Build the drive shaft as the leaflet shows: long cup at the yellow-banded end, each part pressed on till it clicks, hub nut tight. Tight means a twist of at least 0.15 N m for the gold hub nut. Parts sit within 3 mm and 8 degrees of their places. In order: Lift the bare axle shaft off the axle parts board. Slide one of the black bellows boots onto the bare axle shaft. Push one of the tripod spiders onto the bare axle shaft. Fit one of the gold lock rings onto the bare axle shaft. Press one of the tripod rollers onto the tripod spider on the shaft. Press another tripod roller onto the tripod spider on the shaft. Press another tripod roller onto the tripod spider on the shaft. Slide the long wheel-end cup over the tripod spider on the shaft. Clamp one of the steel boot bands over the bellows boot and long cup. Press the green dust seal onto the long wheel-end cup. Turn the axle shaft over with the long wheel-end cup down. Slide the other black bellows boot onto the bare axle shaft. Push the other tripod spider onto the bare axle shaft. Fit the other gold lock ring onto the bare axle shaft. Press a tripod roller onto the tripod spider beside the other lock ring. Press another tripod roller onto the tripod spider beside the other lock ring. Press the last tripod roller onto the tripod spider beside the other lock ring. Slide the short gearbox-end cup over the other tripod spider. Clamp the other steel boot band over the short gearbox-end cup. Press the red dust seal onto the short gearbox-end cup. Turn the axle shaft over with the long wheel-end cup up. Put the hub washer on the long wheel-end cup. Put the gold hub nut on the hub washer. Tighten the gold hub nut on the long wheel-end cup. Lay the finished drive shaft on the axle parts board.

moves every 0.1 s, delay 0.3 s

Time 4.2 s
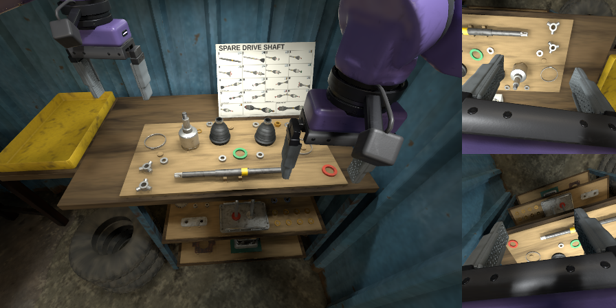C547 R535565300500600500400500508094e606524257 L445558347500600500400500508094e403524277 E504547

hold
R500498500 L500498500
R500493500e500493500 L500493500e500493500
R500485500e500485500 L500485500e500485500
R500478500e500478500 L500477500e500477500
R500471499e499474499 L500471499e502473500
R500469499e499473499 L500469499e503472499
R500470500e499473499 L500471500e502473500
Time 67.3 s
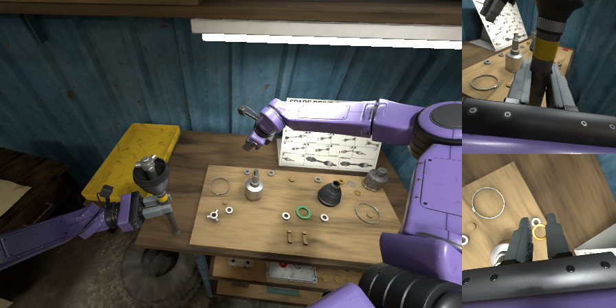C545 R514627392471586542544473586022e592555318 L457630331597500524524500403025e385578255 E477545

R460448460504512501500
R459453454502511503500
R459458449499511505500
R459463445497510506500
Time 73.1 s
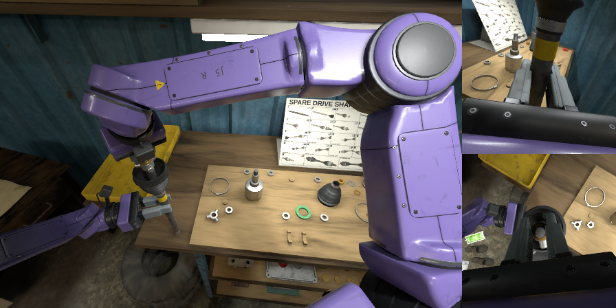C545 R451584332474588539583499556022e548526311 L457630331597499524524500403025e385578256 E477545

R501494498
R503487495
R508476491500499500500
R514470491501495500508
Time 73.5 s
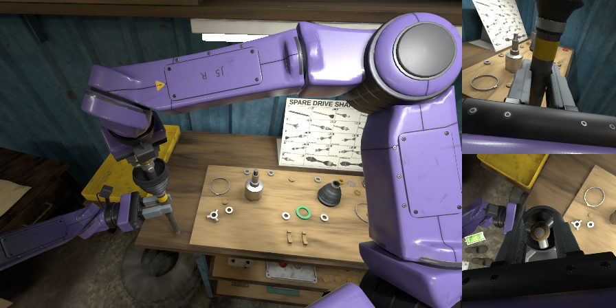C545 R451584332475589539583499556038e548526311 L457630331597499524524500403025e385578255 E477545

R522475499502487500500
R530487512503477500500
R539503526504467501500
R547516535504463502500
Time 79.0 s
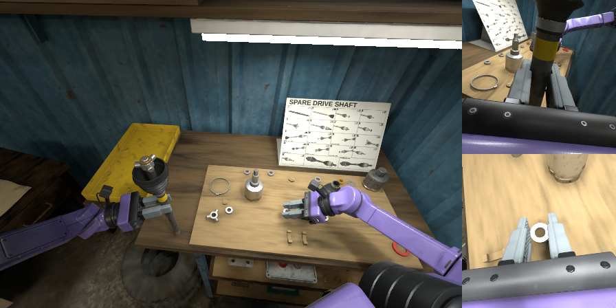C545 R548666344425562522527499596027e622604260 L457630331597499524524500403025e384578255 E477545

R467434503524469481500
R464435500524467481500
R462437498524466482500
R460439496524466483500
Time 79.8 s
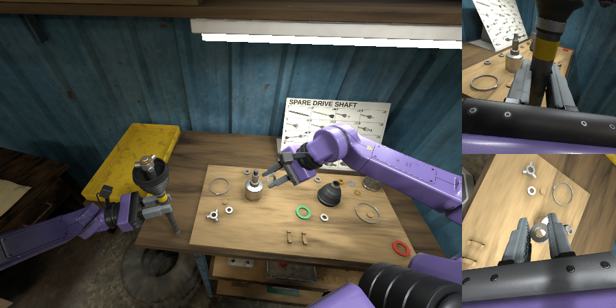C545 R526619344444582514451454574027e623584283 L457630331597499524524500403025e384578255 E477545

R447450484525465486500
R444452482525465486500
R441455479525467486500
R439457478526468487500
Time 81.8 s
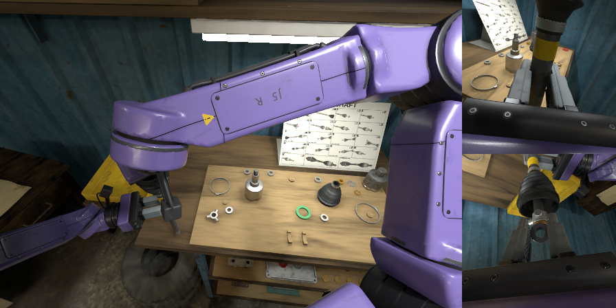C545 R460579320464580549421501439027e561524309 L457630331597499524524500403025e385578255 E477545

R500504501
R499510502
R498518504501500501500
R498524505
R498524505501500501500
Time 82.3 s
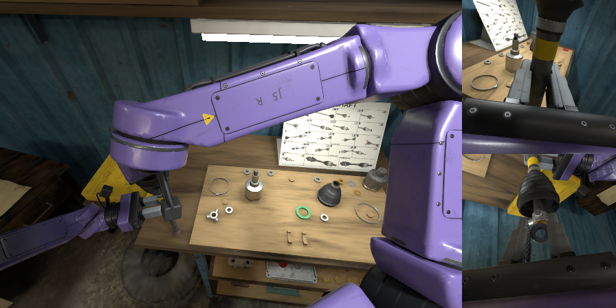C545 R460579320464580548421501439027e561524309 L457630331597500524524500403025e384578255 E477545

R498521504501500501500
R497513504
R497506504
R496502505
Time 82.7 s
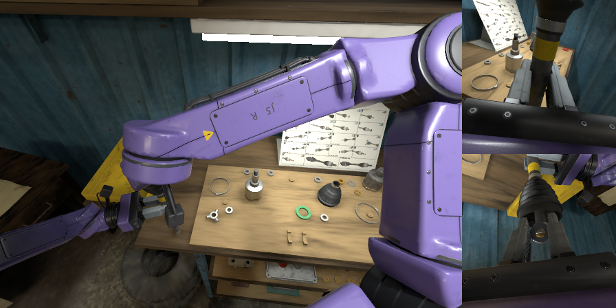C545 R459587322463579549421501439027e560526311 L457630331597500524524500403025e385578255 E477545

R496500506
R496500506
R497500505
hold
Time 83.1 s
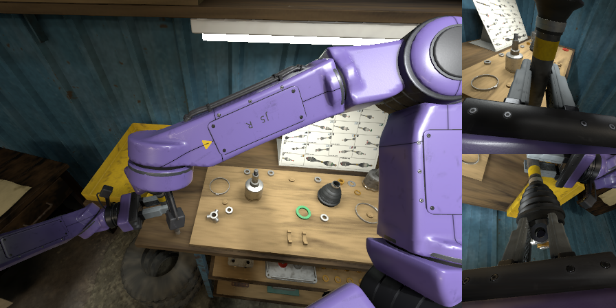C545 R458590323463578550421501439027e558527312 L457630331597499524524500403025e385578255 E477545

R499500501
hold
hold
R500500500500500500516
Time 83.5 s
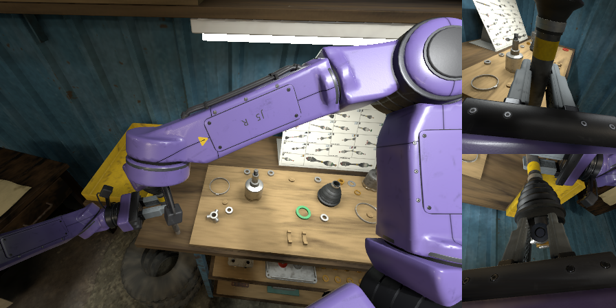C545 R457590325463578550421501439027e558527313 L457630331597499524524500403025e385578255 E477545

hold
hold
R500500501
R500498500
R501494499
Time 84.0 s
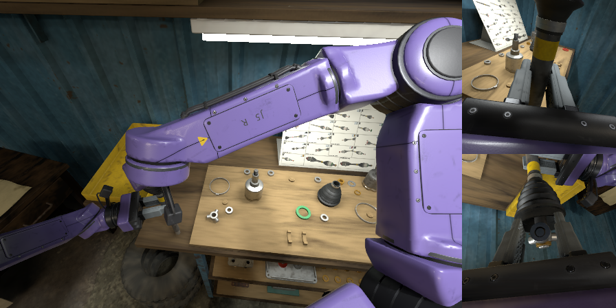C545 R457590325463578550421501439043e558527313 L457630331597499524524500403025e385578255 E477545

R502483497e505498498
R504470495
R505455494496504502517
R504445496490511504500
R502440499482521507500
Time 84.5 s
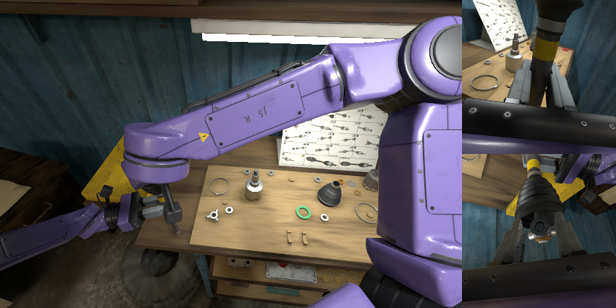C545 R458587324463578550421501439043e558527312 L457630331597499524524500403025e385578255 E477545

R499440503475530510500
R497449506470537510500
R495464508468541509500
R494484508468544505500
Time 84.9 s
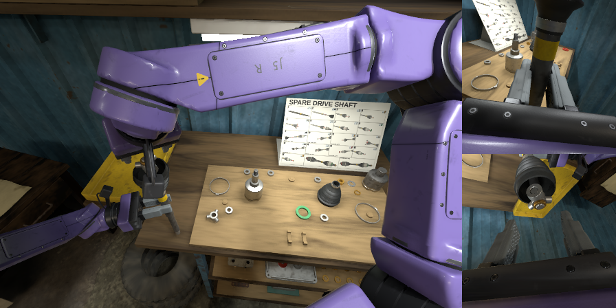C545 R459568323466583545412488454060e561524309 L457631331597500524524500403025e384578256 E477545

R493503509470546502500
R492522509472547497500
R491539510476547492500
R491550509480544488500
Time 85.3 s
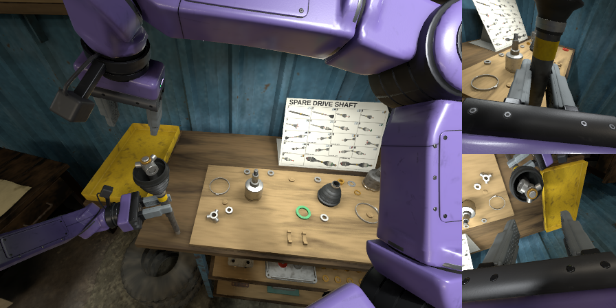C545 R457556325475593525405472510060e555522307 L457631331597500524524500403025e384578255 E477545

R492556508484539487500
R494548505490528489500
R497533503495516493500
R499517502498507497500
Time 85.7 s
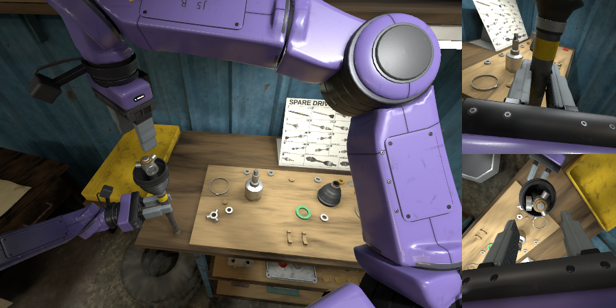C545 R454569328494600506425491565060e541525309 L457631331597500524524500403025e385578255 E477545

hold
hold
hold
R500500500
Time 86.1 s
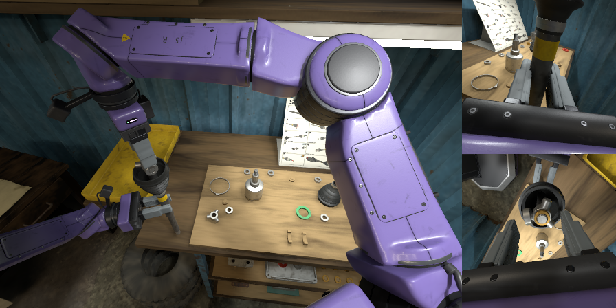C545 R453581329503600499439502580060e534531312 L457630331597499524524500403025e385578255 E477545

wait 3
R500504500500499500500
R500509500500498500500
R500517500501498500500
R500522500501498501500
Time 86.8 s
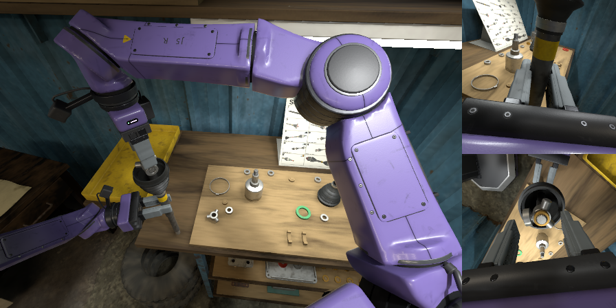C545 R453581329502600499439502579060e534531312 L457631331597499524524500403025e385578255 E477545

R500521500
R500516500
R500509500
R500504500500500500460
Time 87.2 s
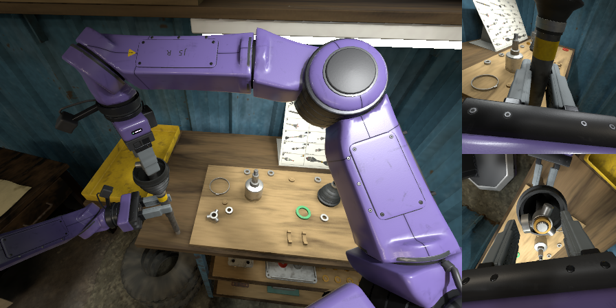C545 R453587329502600500437501578060e535532313 L457630331597499524524500403025e385578255 E477545

R500501500500500500460
R500500500500500500460
R500500500500500500490
R500500500500501500490
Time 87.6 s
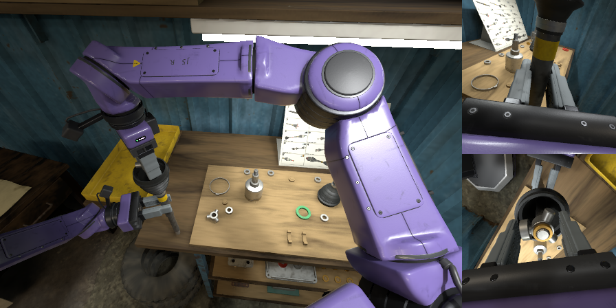C545 R453590329501600500437501578042e535534315 L457631331597499524524500403025e385578255 E477545

R500500500500506500490
R499500500500514500500
R499500500500529499500
R498500500501541499500
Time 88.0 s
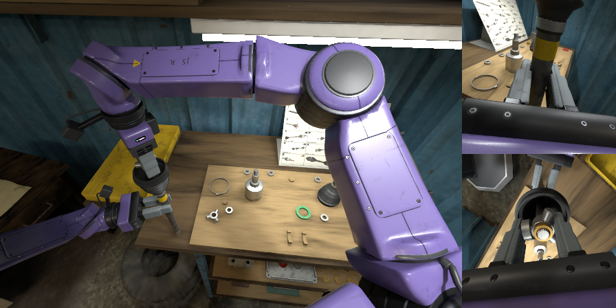C545 R453590329501600500438501578041e535534315 L457630331597499524524500403025e385578255 E477545

R498500500501550500500
R498500500501553500500
R498500501501554500500e498496496
R498500501501554500500
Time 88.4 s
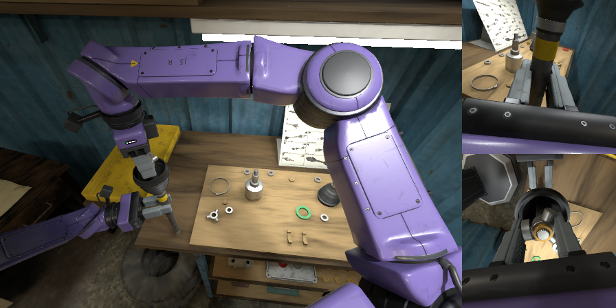C545 R453590329502600500470501595041e535534315 L457630331597499524524500403025e385578255 E477545

R498500501501554500500
R498500501501554500500
R498500502501554499500
R499500502501554499500
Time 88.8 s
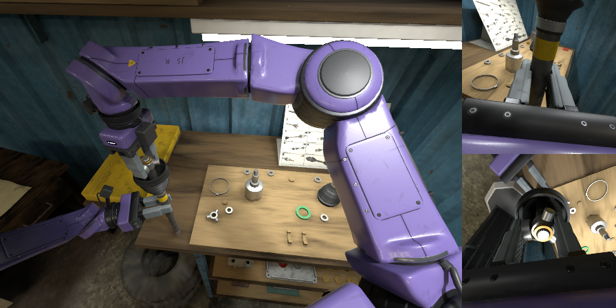C545 R452590329502600500535500594041e534533314 L457631331597500524524500403025e385578255 E477545

R499500502501554499500
R499500502501554500500
R499500502501553500500
R500500503501551500500
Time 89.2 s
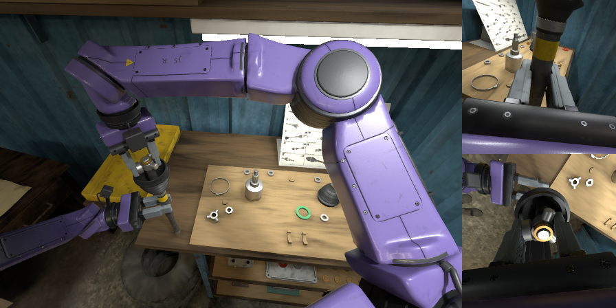C545 R452590329502600499585498553041e533533313 L457631331597500524524500403025e385578255 E477545

R500500502501541500500
R500500502501530500500
R500500501500516500500
R500500500500507499521
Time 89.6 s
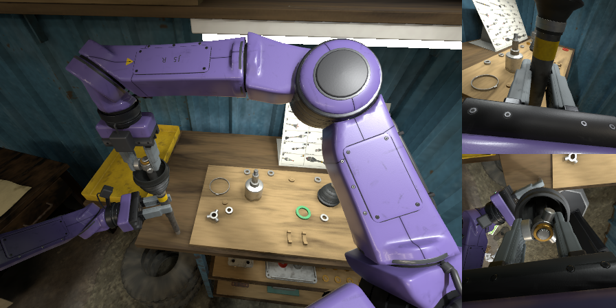C545 R452590330502600499600498492041e532532312 L457631331597499524524500403025e385578255 E477545

hold
hold
hold
hold
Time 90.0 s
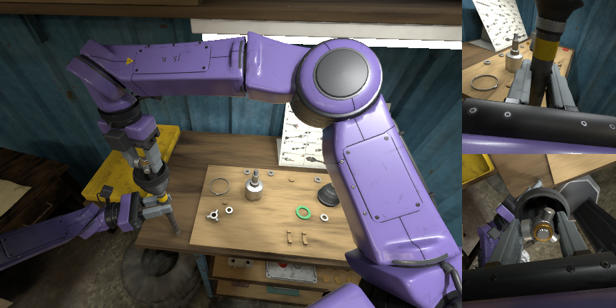C545 R452590330502600499596498472062e532532312 L457631331597499524524500403025e385578255 E477545

hold
R500496501
R499490501
R499477500
R500466500
R502457501500501500500
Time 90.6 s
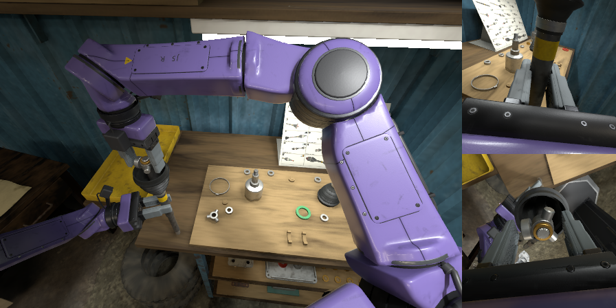C545 R452589330503600500596497472062e532532312 L457631331597499524524500403025e385578255 E477545

R507457503501502498484
R523470508503506493500
R540488515505510487500e508484486
R554509523508514482500e514487491
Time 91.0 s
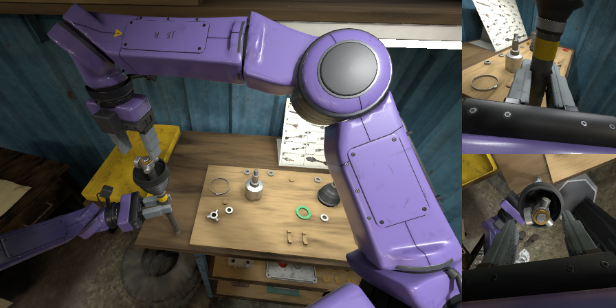C545 R452579331503600499596497472062e531529309 L457631331597499524524500403025e385578255 E477545

R560525530510516479500
R559538535512516479500
R553547538513516481500
R546553540514515483500
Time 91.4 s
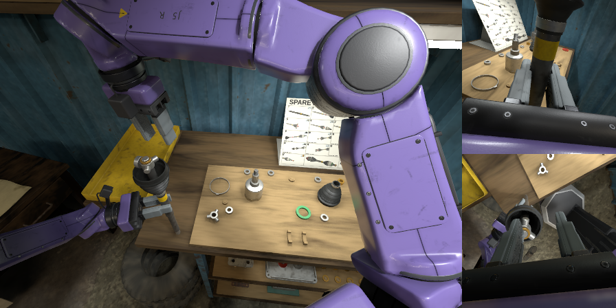C545 R466574336518598505590485460046e534523304 L457630331597499524524500403025e385578256 E477545

R540557541515515485500
R534559542515514487500
R530561542515513489500
R526563542515512490500
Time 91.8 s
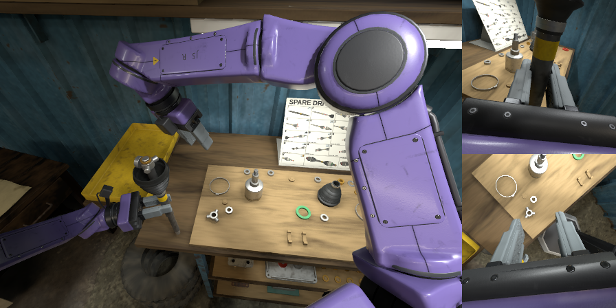C545 R484590349541590514576475440046e536524307 L457630331597500524524500403025e384578255 E477545

R524564541516511491500
R521565542516510492500
R519565542516510493500
R517566542516509494500
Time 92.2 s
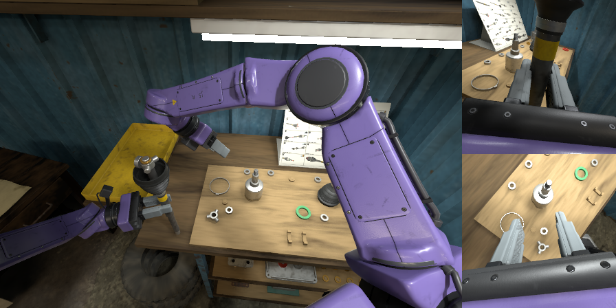C545 R494611364556580521561477425046e532533313 L457630331597500524524500403025e384578255 E477545

R515566541516509494500
R514566539516508495500
R513564536515507496500
R513557528511504497500
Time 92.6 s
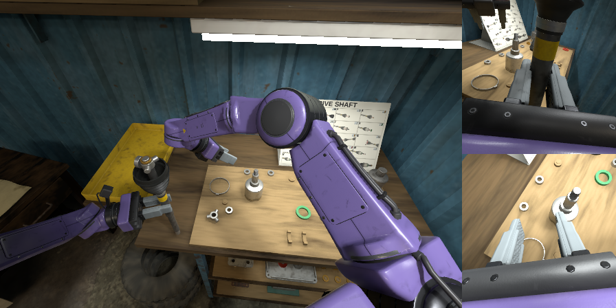C545 R501633378566570527549487414046e525550320 L457630331597500524524500403025e384578255 E477545

R512549518507502499500
R509535510
R506522505502500500500
R502511502
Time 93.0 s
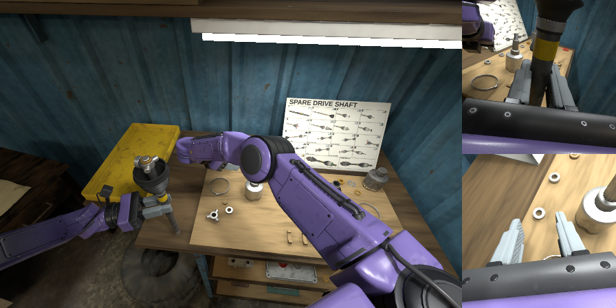C545 R506654390572562531541498409046e519575322 L457630331597500524524499403025e385578255 E477545

R500505501
hold
hold
hold
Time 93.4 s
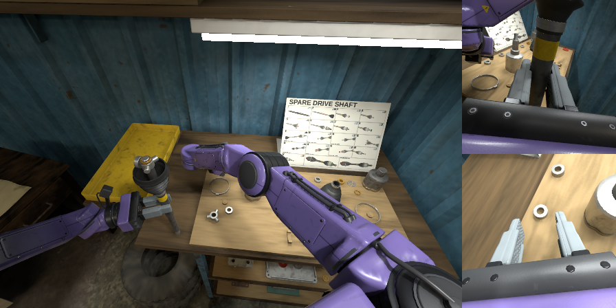C545 R508661392572561532541500409046e518585321 L457630331597499524524500403025e384578255 E477545

hold
R502502501
R506505503
R514512506
R521517509
R526521510
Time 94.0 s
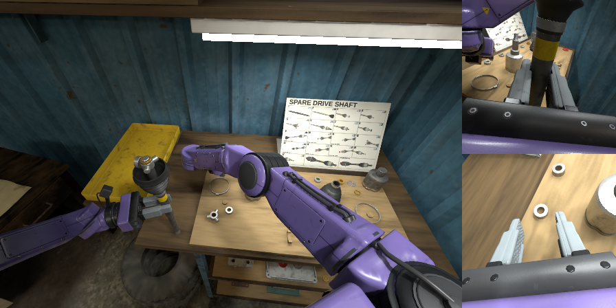C545 R508662392572561533541500409046e518586321 L457630331597499524524500403025e385578255 E477545

R526521511
R522518509
R516514507
R509509504
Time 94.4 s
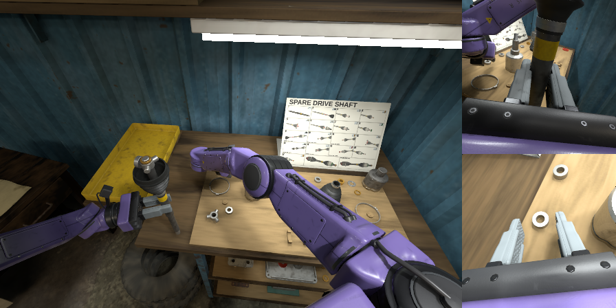C545 R515667395572562532541500409046e521589322 L457630331597500524524500403025e384578255 E477545

R505505503
hold
R501501501500500500460
R500500501500500500460
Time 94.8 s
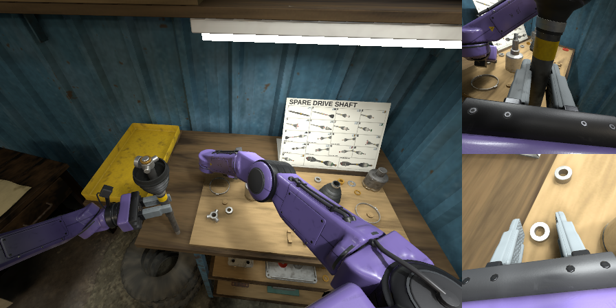C545 R521672397572562532541500409046e524593322 L457630331597500524524500403025e384578255 E477545

R500500500500500500460
R500500500500500500490
R500500500500500500490
R500497500500500500490
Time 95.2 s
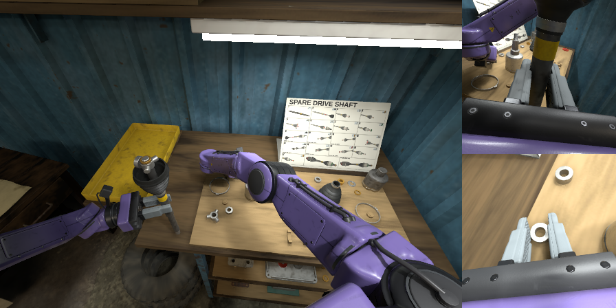C545 R521672397572562532541500409027e524594322 L457630331597499524524500403025e385578255 E477545

R500491500
R499479500499499500500
R495467501498497500500
R486455500493491500500e502449508
